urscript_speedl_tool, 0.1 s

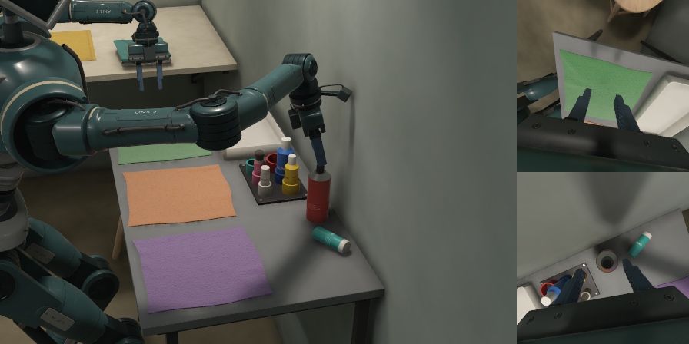R 150 773 1420, 26 97 1, 7 -1 -100, 69. L -293 826 1896, 6 97 -25, 97 1 26, 42. Base. Camera 947, 1 50 86, 100 -2 0

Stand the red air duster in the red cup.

speedl(in_tool([0.001, 0.009, 0.011, 0.00, 0.00, 0.00]), a=5) # right
rq_move(95) # right
speedl(in_tool([0.000, 0.000, 0.000, 0.00, 0.00, 0.00]), a=5) # left
rq_move(158) # left
set_base([0.000, 0.000, 0.00])
